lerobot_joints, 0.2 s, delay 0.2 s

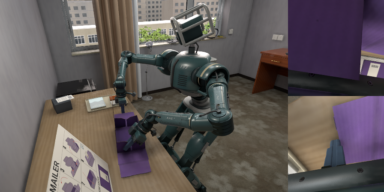R joints 99 37 -114 104 92 -74 77, 442 -165 819, -1 -5 -100, 20 98 -6, 0. L joints 78 54 -97 112 38 -54 66, 544 195 831, 67 -14 -73, 20 98 0, 1. Torso joints 318. Base. Camera 720 862 1437, -35 -83 -43, -91 41 -4
{"right_j1.pos": 98.7, "right_j2.pos": 37.0, "right_j3.pos": -113.5, "right_j4.pos": 103.7, "right_j5.pos": 91.9, "right_j6.pos": -73.8, "right_j7.pos": 76.5, "right_grip.pos": 0, "left_j1.pos": 78.1, "left_j2.pos": 53.9, "left_j3.pos": -96.5, "left_j4.pos": 112.1, "left_j5.pos": 38.1, "left_j6.pos": -53.6, "left_j7.pos": 65.6, "left_grip.pos": 1, "t1.pos": 318.4, "forward.pos": 0.0, "left.pos": 0.0, "turn_left.pos": 0.0}

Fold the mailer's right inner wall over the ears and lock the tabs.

{"right_j1.pos": 99.0, "right_j2.pos": 40.2, "right_j3.pos": -111.2, "right_j4.pos": 105.2, "right_j5.pos": 93.3, "right_j6.pos": -71.2, "right_j7.pos": 74.3, "right_grip.pos": 0, "left_j1.pos": 76.7, "left_j2.pos": 53.5, "left_j3.pos": -97.1, "left_j4.pos": 111.5, "left_j5.pos": 36.3, "left_j6.pos": -52.6, "left_j7.pos": 66.6, "left_grip.pos": 0, "t1.pos": 317.9, "forward.pos": 0.0, "left.pos": -0.1, "turn_left.pos": 0.0}
